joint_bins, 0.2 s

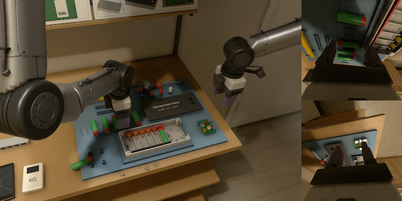R joints -31 51 -59 123 -7 -65 -16, -3 -236 123, 0 0 -100, -100 -1 0, 51. L joints -37 15 -37 108 -12 -71 133, 59 107 68, 0 0 -100, -100 -1 0, 78. Torso joints 608. Base. Camera -503 213 688, 67 -25 -69, -31 -95 4

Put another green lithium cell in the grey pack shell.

128 128 128 128 128 128 128 137 131 131 132 127 134 130 125 211 128 128 128 128
